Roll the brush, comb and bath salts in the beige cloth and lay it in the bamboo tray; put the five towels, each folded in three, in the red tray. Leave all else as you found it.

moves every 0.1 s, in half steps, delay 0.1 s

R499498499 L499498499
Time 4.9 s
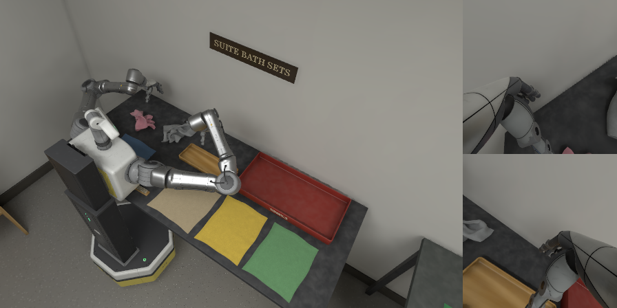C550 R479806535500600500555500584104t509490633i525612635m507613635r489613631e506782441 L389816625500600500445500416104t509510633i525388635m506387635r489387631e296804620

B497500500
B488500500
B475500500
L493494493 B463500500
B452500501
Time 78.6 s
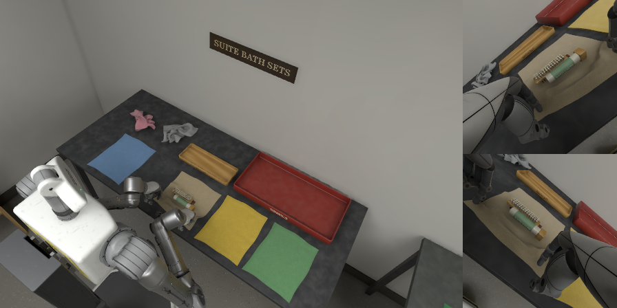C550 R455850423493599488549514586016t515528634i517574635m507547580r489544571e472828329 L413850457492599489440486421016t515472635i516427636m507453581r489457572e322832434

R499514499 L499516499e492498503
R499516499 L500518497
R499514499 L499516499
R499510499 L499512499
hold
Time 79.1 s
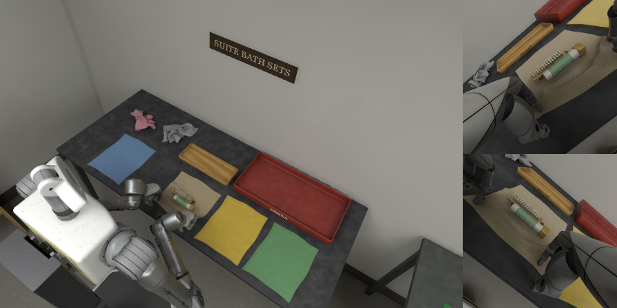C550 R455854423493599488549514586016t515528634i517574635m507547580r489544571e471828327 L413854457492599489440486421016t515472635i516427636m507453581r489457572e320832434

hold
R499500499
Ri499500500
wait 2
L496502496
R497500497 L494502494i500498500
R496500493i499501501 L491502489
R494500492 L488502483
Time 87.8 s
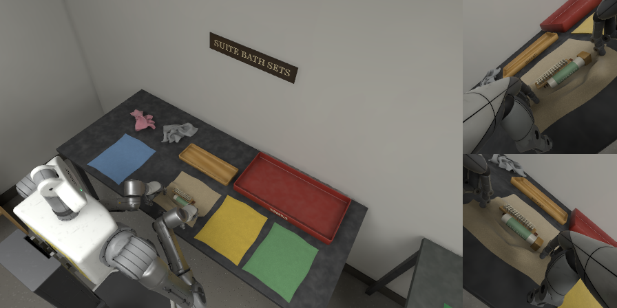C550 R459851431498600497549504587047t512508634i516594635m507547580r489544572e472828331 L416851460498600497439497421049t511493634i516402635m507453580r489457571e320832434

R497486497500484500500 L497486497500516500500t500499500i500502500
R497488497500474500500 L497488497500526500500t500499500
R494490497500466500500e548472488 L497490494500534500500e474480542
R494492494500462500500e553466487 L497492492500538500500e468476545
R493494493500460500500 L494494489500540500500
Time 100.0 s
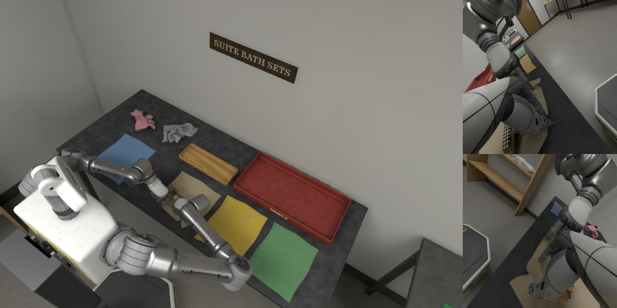C550 R451849435500600500416500555029t513520634i516582636m507547580r489543571e514791347 L422849453500600500417500555000t517456633i520441634m507451567r489453560e316800479

R501498501 Lt502483493
Lt502483493
Lt502483493
Lt502483493
Lt502483493
Lt502483493
R499502499 Lt502483493
R499506499 Lt502483493
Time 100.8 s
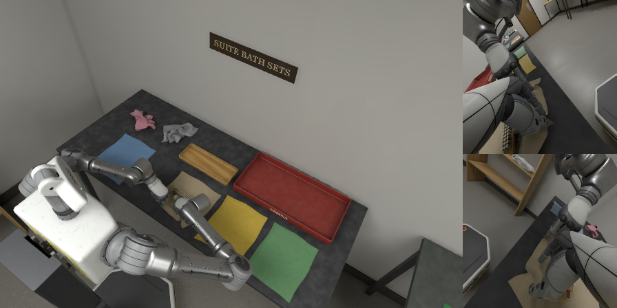C550 R451849435500600500416500555029t513520634i516582636m507547580r489543571e514791347 L422849453500600500417500555000t517456633i520441634m507451567r489453560e316800479

R499512499 Lt502483493
R499516499 Lt502483493
R500520500 Lt502483493
R500522500 Lt502483493
R500520500 Lt502483493
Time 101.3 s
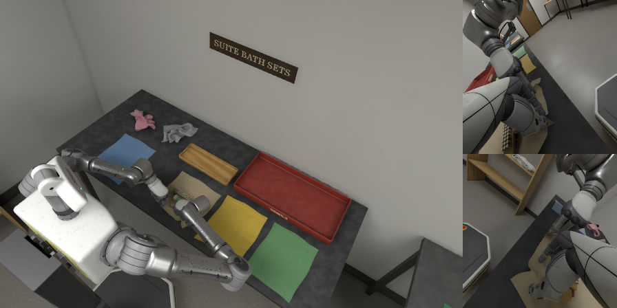C550 R451853435500600500416500555029t513520634i516582636m507547580r489543571e513792347 L422849453500600500417500555000t517456633i520441634m507451567r489453560e316800479

R499516499 Lt502483493
R499508499 Lt502483493
Lt502483493
R499508499 Lt502483493
Lt502483493
Rt500501500 Lt502483493
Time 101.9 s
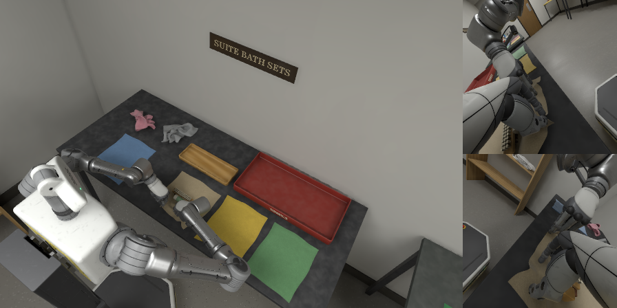C550 R451855436500600500416500555029t513519634i516582636m507547580r489543571e512794347 L422849453500600500417500555000t517456633i520441634m507451567r489453560e316800479

Rt500503500i500496500 Lt502483493
Rt501505500i500495500 Lt502483493
Lt502483493
Ri500494500 Lt502483493
Rt501504500i500494500 Lt502483493
Ri500494500 Lt502483493
Rt500504500i500493500 Lt502483493
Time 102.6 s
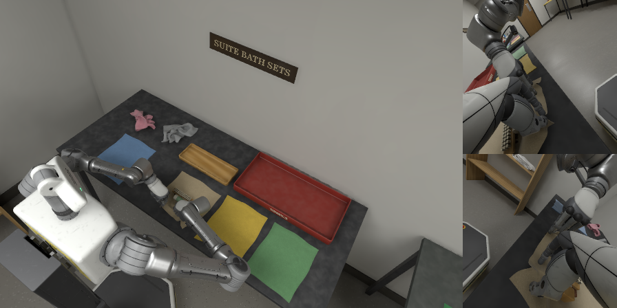C550 R451855436500600501416499555023t514523634i516578636m507547580r489543571e512794347 L422849453500600500417500555000t517456633i520441634m507451567r489453560e316800479

Rt501504500i501493499 Lt502483493
R500508494t501504500i501492499 Lt502483493
Rt501504500i501492499 Lt502483493
Rt501504500i500495500 Lt502483493
Ri500496500 Lt502483493
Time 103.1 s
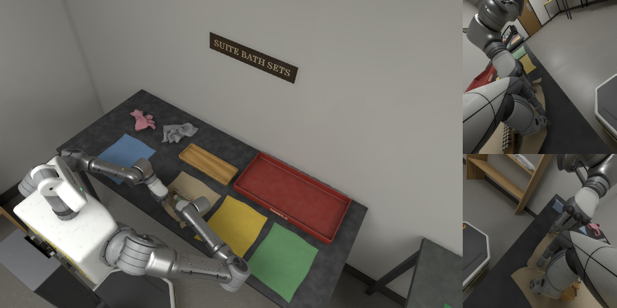C550 R451855436500600500416500555015t515527634i517570635m507547580r489543571e512794347 L422849453500600500417500555000t517456633i520441634m507451567r489453560e316800479

Rt501504500i500496500 Lt502483493
Rt501504500i501495500 Lt502483493
Rt501505500i501495500 Lt502483493
Ri501494500 Lt502483493
Rt501504500i501494500 Lt502483493
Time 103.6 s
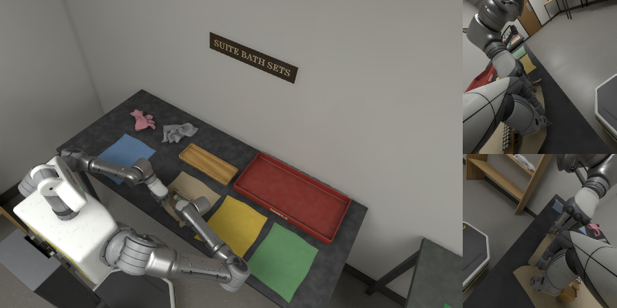C550 R451855436500600501416499555007t516533634i517566636m507547580r489543571e512794347 L422849453500600500417500555000t517456633i520441634m507451567r489453560e316800479

Rt501504500i501493499 Lt502483493
Rt501504500i501492499 Lt502483493
Rt501504500i501493499 Lt502483493
Rt501504500i501494500 Lt502483493
Rt501505500i500498499 Lt502483493
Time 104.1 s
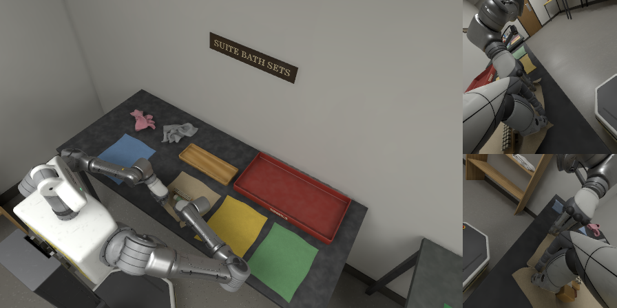C550 R451855436500600501416499555000t516537634i518560636m507547580r489543571e512794347 L422849453500600500417500555000t517456633i520441634m507451567r489453560e316800479

Rt501506500i500499499 Lt502483493
Rt501504499i501494498 Lt502483493
Rt501511496i502485495m500500498r500500498 Lt502483493
Rt502518493i504476492m500500496r500500497 Lt502483493
Rt503522491i505474489r500500497 Lt502483493
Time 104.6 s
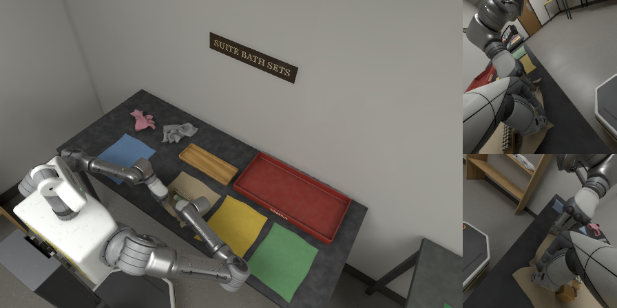C550 R451855436500600500416500555000t517540634i518557636m507547578r489543569e512794347 L422849453500600500417500555000t518456633i520441634m507451567r489453560e316800479

Rt502520492i504478490m500500497r500500497 Lt502483493
Rt502521492i504478490m500500497r500500497 Lt502483493
Rt502521492m500500497r500500497 Lt502483493
Rt502521492m500500497r500501497 Lt502483493
R500506494t502521492m500500497r500501497 Lt502483493
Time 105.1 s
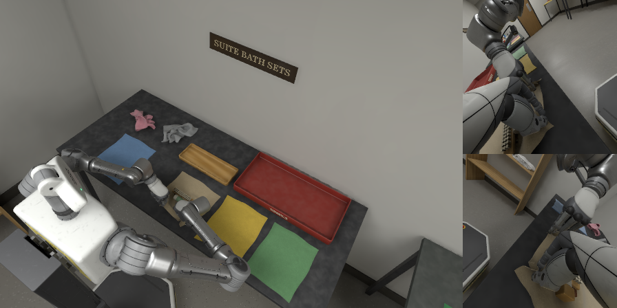C550 R451855436500600501417500555000t517540634i518556636m507547574r489543565e512794347 L422849453500600500417500555000t518456633i520441634m507451567r489453560e316800479

R501500496t502521492m500500497r500501497 L499496501t502483493
R501494499t502521492m500500497 L499492501t502483493
R501484499t502521492m500501497r500501498 L500488503t502483493
R501474501t502521492 L502486504t502483493
R504466507t502521492m500501498r500501499 L504482507t502483493
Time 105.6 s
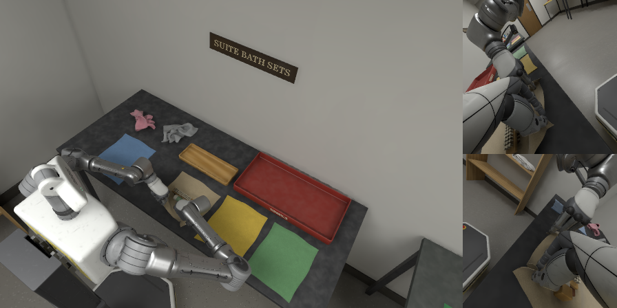C550 R451852436500600500416500555000t517541634i518556636m507548569r489545561e513792347 L423847454500600500417500555000t518456633i520441634m507451567r489453560e316799480

R509464511t502521492m500501499r500501499 L506482511t502483493
R509466514t502521492 L509482514t502483493
R510470515t502521492 L510482518t502483493
R512474517t502521492 L513482521t502483493
R515478519t502521492 L515484525t502483493
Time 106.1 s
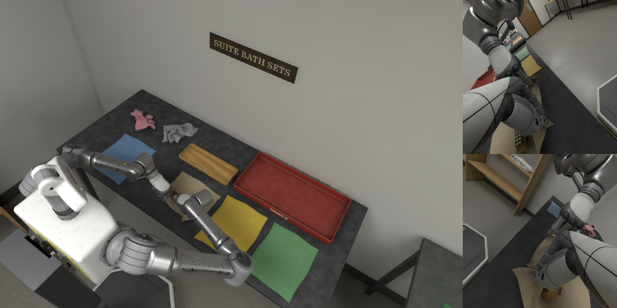C550 R454844440500600500416500555000t517541634i518556636m507549568r489546560e516787351 L425842458500600500417500555000t518456633i520441634m507451567r489453560e319795483

R518480525t502521492 L518484528t502483493
R520484528t502521492 L521484531t502483493
R522488529t502521492 L521490533t502483493
R520492528t502521492 L521494533t502483493
R518498528t502521492 L521500531t502483493
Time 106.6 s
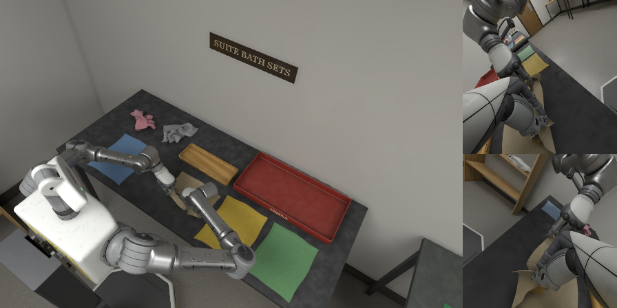C550 R459841447500600500416500555000t517541634i518556636m507549568r489546560e517784355 L430840466500600500417500555000t518456633i520441634m507451567r489453560e323792486

R516502527t502521492 L518504528t502483493
R515506522t502521492 L515508525t502483493
R513506518t502521492 L513508521t502483493
R509508514t502521492 L512508517t502483493
R507508513t502521492 L507508513t502483493
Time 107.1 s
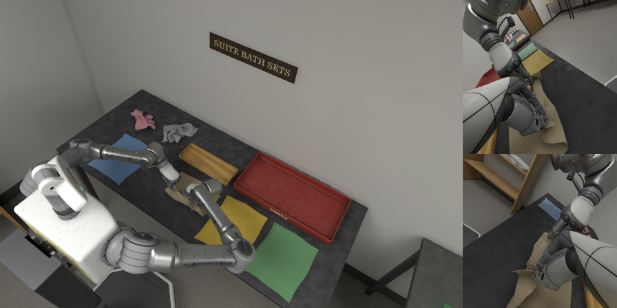C550 R464842453500600500416500555000t517541634i518556636m507549568r489546560e517784360 L435842473500600499417500555000t518456633i520441634m507451567r489453560e328790487

R504506507t502521492 L503506508t502483493
R503502503t502521492 L502502504t502483493
Rt502521492 Lt502483493
Rt502521492 Lt502483493
Rt502521492 Lt502483493
